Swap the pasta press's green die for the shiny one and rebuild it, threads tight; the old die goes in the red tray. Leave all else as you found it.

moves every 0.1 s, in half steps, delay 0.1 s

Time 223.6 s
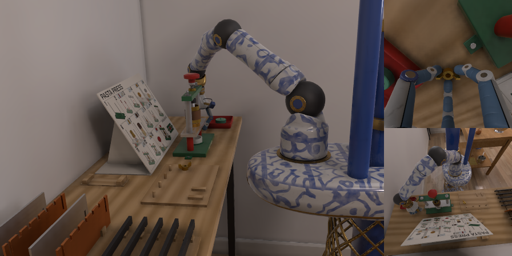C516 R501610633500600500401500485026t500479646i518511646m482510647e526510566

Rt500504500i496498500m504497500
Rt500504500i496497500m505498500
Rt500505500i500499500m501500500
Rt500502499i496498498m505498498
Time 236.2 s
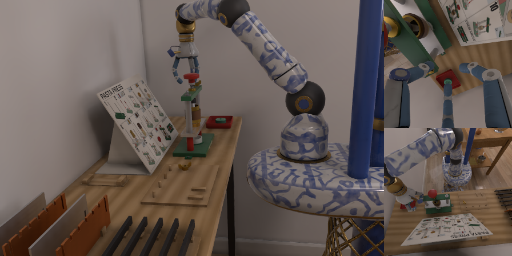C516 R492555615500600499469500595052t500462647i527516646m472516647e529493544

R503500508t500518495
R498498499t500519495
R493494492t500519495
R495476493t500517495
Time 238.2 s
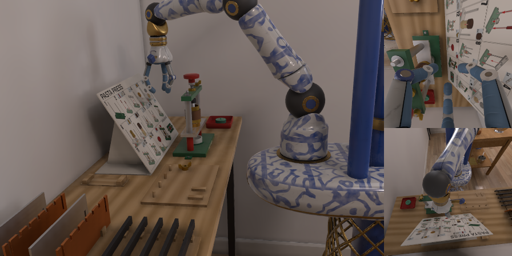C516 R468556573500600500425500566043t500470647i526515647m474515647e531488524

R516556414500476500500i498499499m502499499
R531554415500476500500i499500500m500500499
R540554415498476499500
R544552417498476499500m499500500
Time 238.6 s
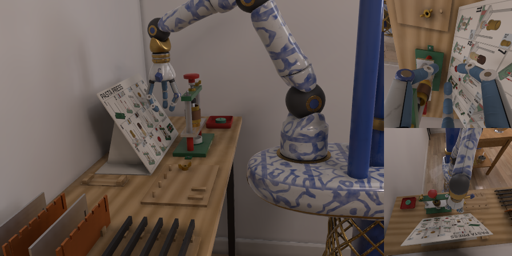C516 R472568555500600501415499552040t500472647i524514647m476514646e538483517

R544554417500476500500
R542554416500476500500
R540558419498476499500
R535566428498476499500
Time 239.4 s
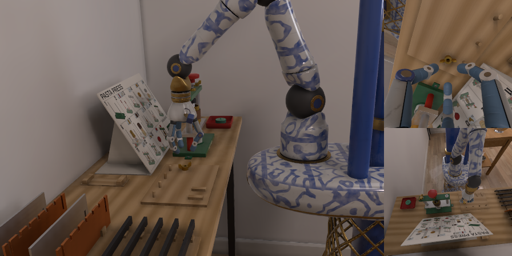C516 R487594527500600501402500521040t500472647i524514647m475514646e547479511

hold
R499500502
R499500502
R500504500
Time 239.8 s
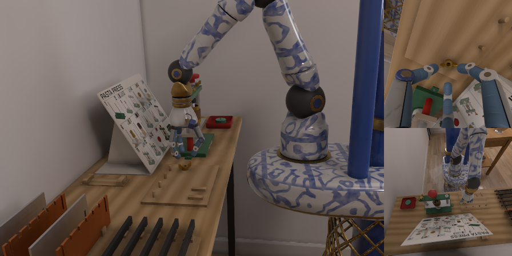C516 R487597526500600500402500520040t500472647i524514647m475514646e545480510

R498520499500496500500e485508490
R498538499500494500500
R498542499500494500500
R499536502
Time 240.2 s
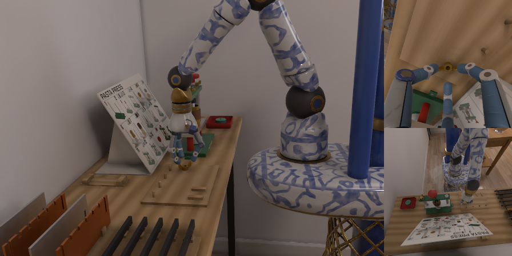C516 R486602526500600500402500518040t500472647i524514647m475514646e542482509

R500530500
R500522500
R502512501
hold
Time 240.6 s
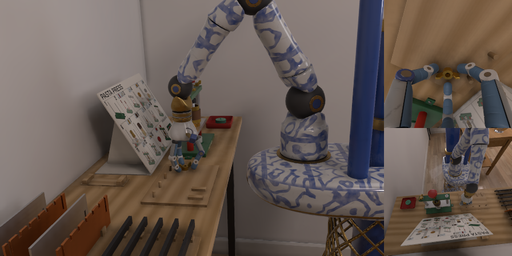C516 R486608526500600500401500517040t500472647i524514647m475514646e537484508

R500502500
R500502500500498500500t500503500i497498500m502499500
Rt500505500i496497500m504498500
Ri496497500
Rt500505500i496497500m504498500
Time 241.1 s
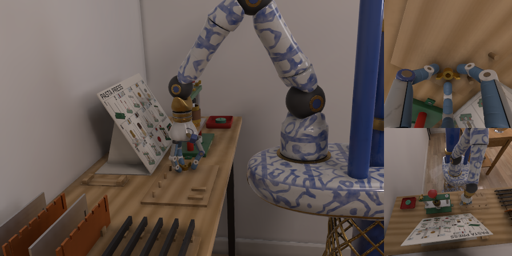C516 R487608526500600500401500516037t500473647i522514647m477513646e537484509

Rt500505500i496497500m504498500
Rt500505500i495497500
Rt500505500i495497500m504498500
Rt500505500i495497500m504498500
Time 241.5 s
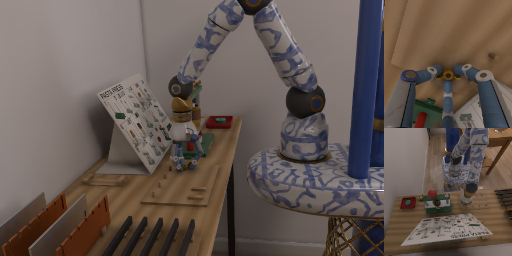C516 R487608526500600500401500516027t500479647i518511647m481511646e537484509

Rt500505500i495497500
Rt500505500i495497500m504498500
Rt500505500i499500500m500500501
Rt500503498i495498497m504498498
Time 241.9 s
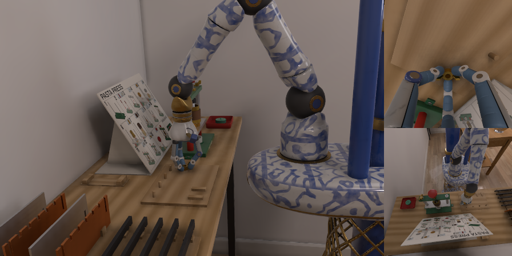C516 R487608526500600500401500516018t500483647i514508647m484509647e537484509

Rt500508496i489494494m510494495
Rt500512493i483490490m516490490
Rm516490490
Rm516491491
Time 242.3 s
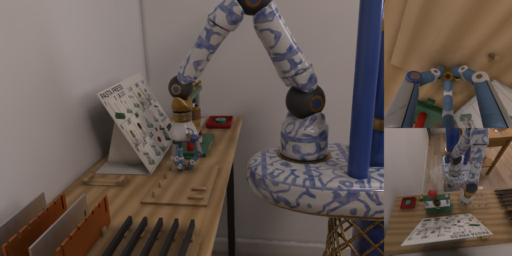C516 R487608526500600500401500516015t500485646i513508646m485509646e537484509

hold
hold
R499488502
R499472502
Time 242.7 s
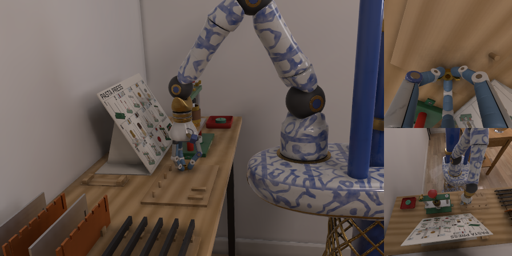C516 R487608526500600500401500516015t500485646i513507646m485508646e537484509

R500452500500494500500
R500436500500486500500
R500422504500478500500
R501416512500470500500
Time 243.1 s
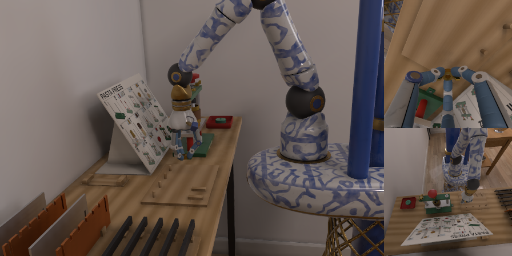C516 R486597526500600500400500509015t500485646i513507646m485508646e543481510

R504416522501466498500
R504418531501464498500
R505424543501464498500
R505428550500466500500
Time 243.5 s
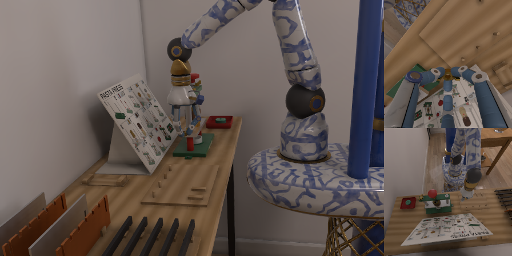C516 R487579531500600500401500484015t500485646i513507646m485508646e555477515

R504432556500466500500
R507434560501464498500
R507436560501464498500
R507436560501466498500
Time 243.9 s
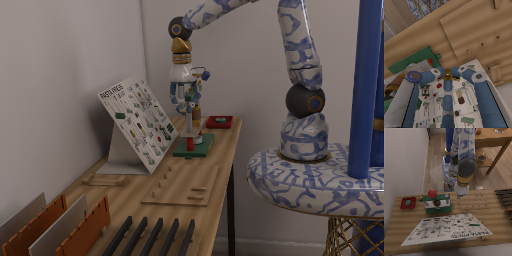C516 R488565543500600500409500459015t500485646i513507646m485508646e560475519

R507436560502466501500
R505438559502464501500
R507442560501464498500
R506452557501468498500
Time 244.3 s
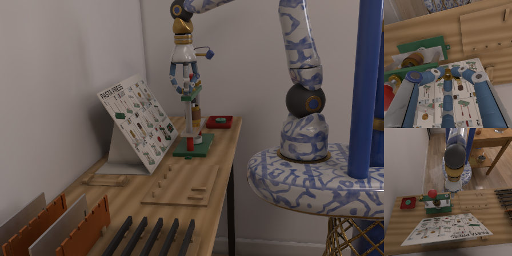C516 R490552556499600500422499437015t500485646i513507646m485508646e562475521

R504474545500476500500
R502494530502484501500
R502504514503492499500
hold
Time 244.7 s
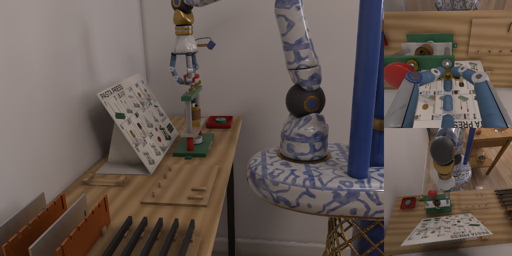C516 R491547565500600500433500426015t500485646i513507646m485508646e559476522

hold
R500500500500500500500
hold
R500502500
R500512500
R502522501
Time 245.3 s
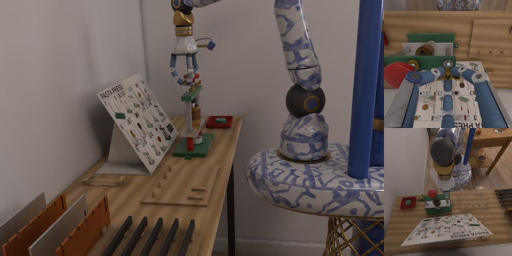C516 R491548565500600500434500425015t500485646i513507646m485508646e559476522

R502524501
R502520501
R500516500
R500512500m516492491
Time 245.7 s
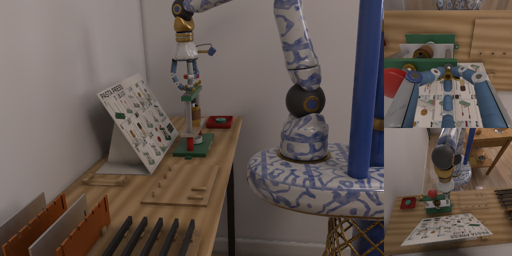C516 R491553565500600500433500425015t500485646i513507646m485508646e558476522

hold
hold
hold
R500506500
hold
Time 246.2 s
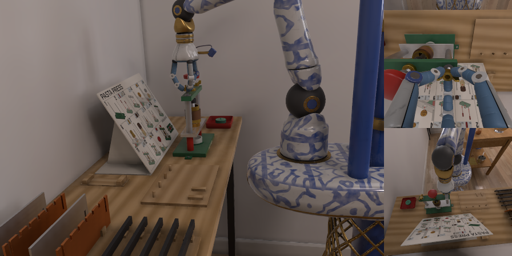C516 R491553565500600500434500425014t500485646i512507646m486508646e558476522

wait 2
R498506499
hold
R499506497i486491492
hold
R501506498
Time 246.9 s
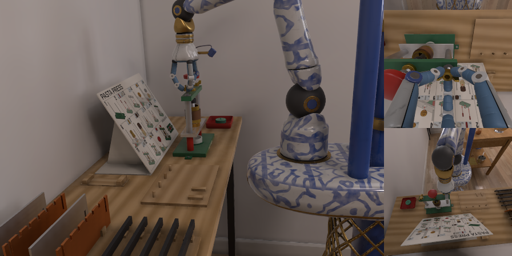C516 R491553565500600500433500425014t500485646i512507645m486508645e558476522

hold
R503506499
R502506501
R501506503
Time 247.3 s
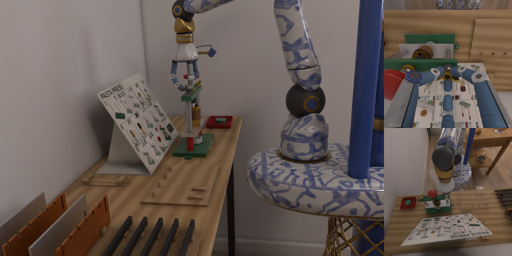C516 R491553565500600500434500425014t500484646i512507645m486508645e559476522

hold
R499506502
R497506501
R496506498
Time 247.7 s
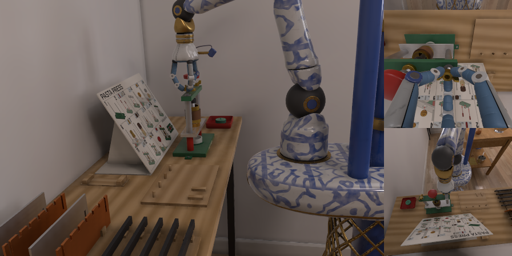C516 R491553565500600500434500425014t500484646i512507645m486508645e558476522

hold
R499504497t500513494i487492493m514492492
R500504496
R501506498
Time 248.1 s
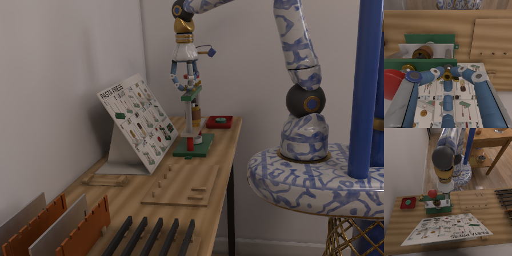C516 R491553565500600500433500425014t500484646i512506645m486508645e558476522

R501504503
hold
hold
hold
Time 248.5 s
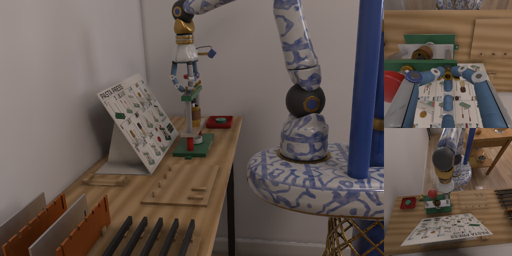C516 R491554565500600500434500425015t500485646i513507646m486509645e558476522

Ri485492491m514491492
hold
hold
R500504500t500519489i477487485m522486486
R500506500500502500500t500525485i471483478m528483479
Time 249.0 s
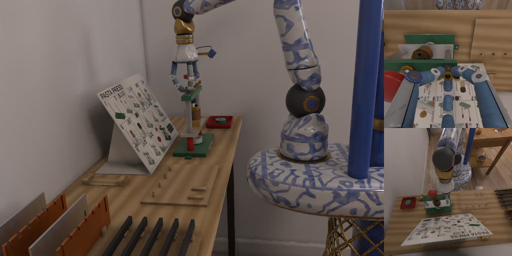C516 R491554565500600500434500425015t500485646i513507646m486508645e558476522

R500506500500514500500t500525484i471483477m528482478
R499502502500528500500
R500500500500534500500i470483477
R500500500499536502500t500519490i476487484m522486485
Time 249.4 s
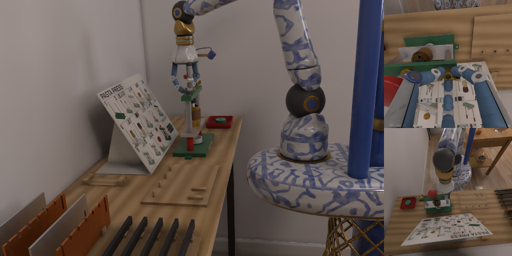C516 R491555565500600500426500432013t500486645i513507646m487508645e558476522

R498500499499536502500t500507497i491495496m508495496
R497498501500536500500t500499500i501500500m500501500
R497498501500536500500t500499500i501501500m499501500
R497498501500536500500t500501499i498500499m500499499
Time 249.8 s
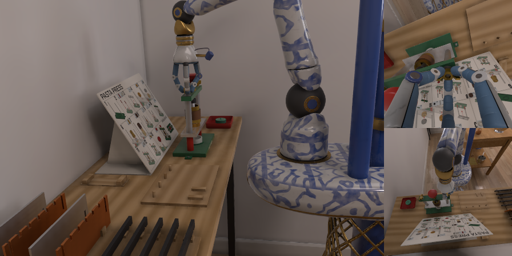C516 R491555565500600500411500454016t500484646i514506647m486509646e558476522

R494498499500534500500t500501499i498501499m500499499e490502493
R491498500500534500500t500499499i499503499m498500500
R489498499499536502500t500492499i506508499m492504500
R489498499499536502500t500497499i503507500m496502501
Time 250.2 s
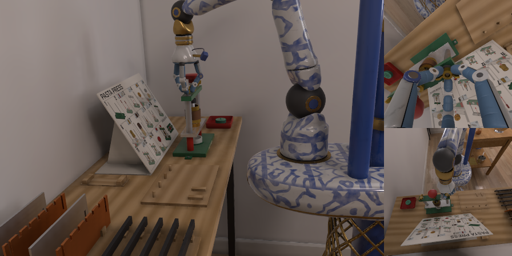C516 R490554565500600500402500478019t500481647i516505646m486509645e557476521

R490496502500536500500t500492499i508511500m492504501
R492496503500536500500t500494500i505509500
R494498503500534500500t500490500i509508500m491505501
R493500501500532500500t500491500i505502500m494503500
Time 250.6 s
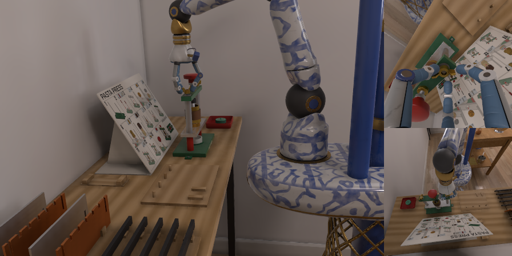C516 R488554565500600500400500505038t500472646i523515646m478513646e555477521

R482500486500520500500t500496500m496502500
R471500474t500501500i500498500
R460500481
R456500502
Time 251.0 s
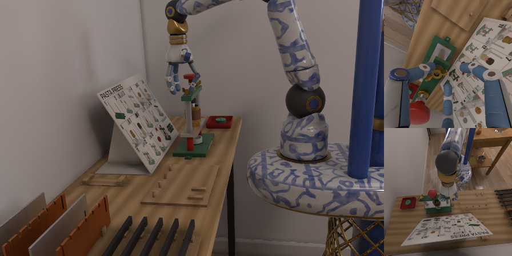C516 R485554562500600500402500520050t500465646i528517646m472516646e552477520

R465502524
R480502539t500503500
R501500546
R523500542t500504500
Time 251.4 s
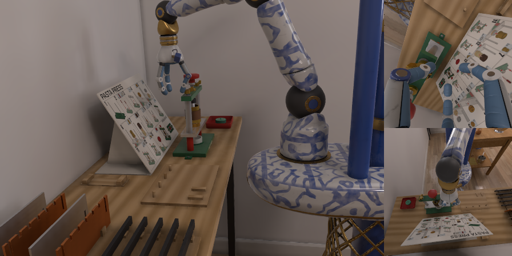C516 R478554566501600500402501520050t500466647i528516646m472516646e543481520

R543500522
R547500500
R539500477500500500500t500497501
R523500460t500496501
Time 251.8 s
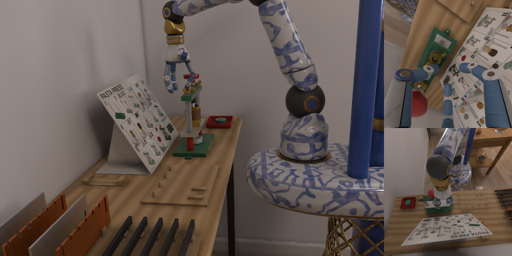C516 R484554570500600500402500520045t500472646i528516646m472516646e548479522

R498500452t500495501
R474500455t500497500
R457502478t500499500
R453502500t500501500e451516490
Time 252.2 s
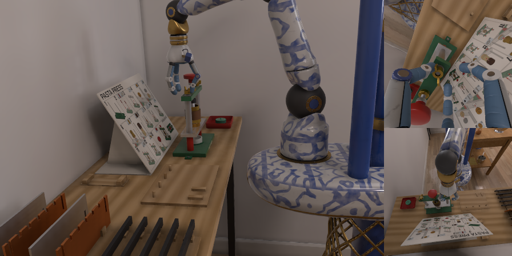C516 R485554562500600500402500520049t500466647i528516646m472516646e552477520

R463500523t500503500
R477500540t500505499
R503500547t500506499
R524500540
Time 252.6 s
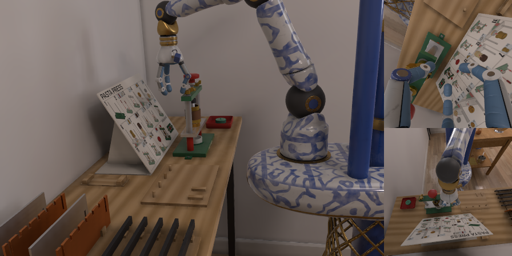C516 R478554566501600500402501520050t500465647i528516646m472516646e543481520

R543500522t500503499
R549500501
R539500477t500497500
R521500459t500495501
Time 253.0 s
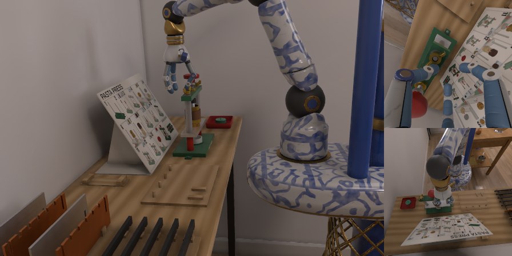C516 R484554570500600500402500520045t500473645i528516646m472516646e548479521

R497500453
R474500455t500496501
R457502478t500499501
R454502498
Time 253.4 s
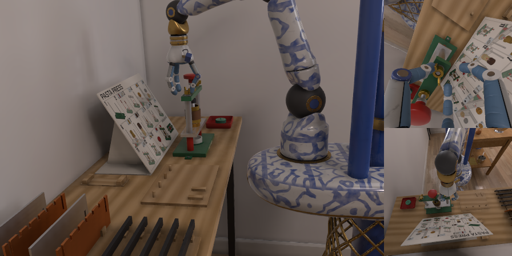C516 R485554563500600500402500520049t500466647i528516646m472516646e552477520

R461500523t500503500
R477500540t500505499
R503502547t500506499
R526502541
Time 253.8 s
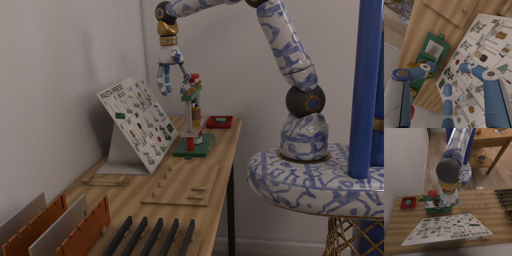C516 R478554566501600500402501520050t500466647i528516646m472516646e543481520

R541500521t500502499
R547500500
R539498477t500497500
R523498460
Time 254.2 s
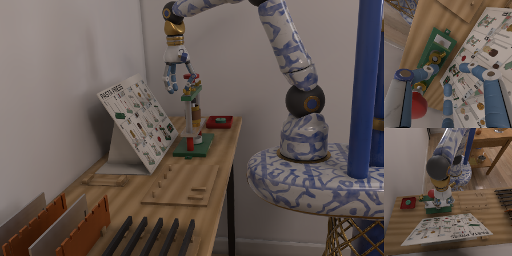C516 R484555570500600500402500520045t500472645i528516646m472516646e548479522

R496500453t500495501
R475502457
R458502476t500498501
R454502498
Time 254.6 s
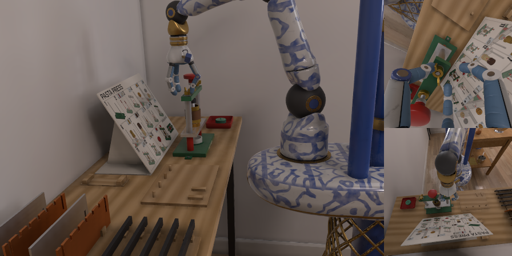C516 R485555563500600500402500520049t500466647i528516646m472516646e552477520

R461500523t500503500e452518497
R477500540e460516504
R501500546t500505499e482508509
R525500543t500504499
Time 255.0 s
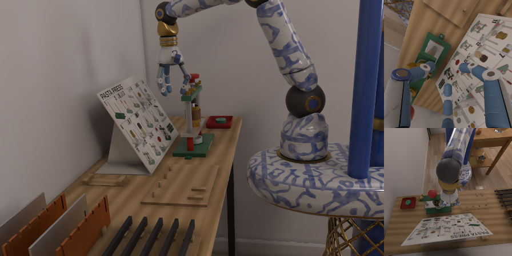C516 R478555565501600500402501520050t500465647i528516646m472516646e543481520

R542500524
R547500500
R540500476
R523500460t500496501
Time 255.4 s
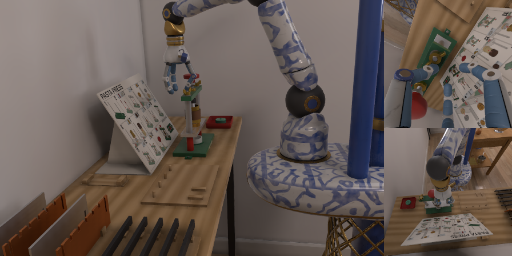C516 R484555570500600500402500520045t500472646i528516646m472516646e547479521

R497500453t500495501
R476500456
R471500474t500499500
R476500490
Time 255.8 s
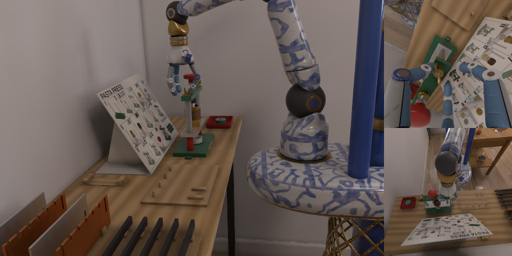C516 R485555563500600500402500520049t500466647i528516646m472516646e552477520

R480500499t500503500
R481500501
R482502504t500506499
R482500509t500507498
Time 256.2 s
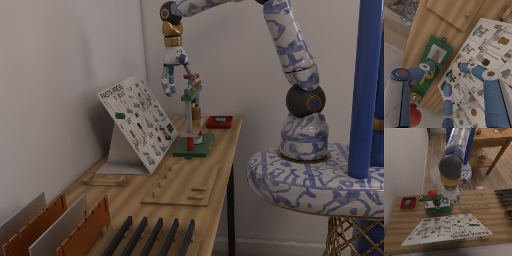C516 R481555561501600500402501520051t500463648i528516646m472516646e548479519

R483500511t500508498
R485500512t500510498
R490500511t500512497
Rt500514497
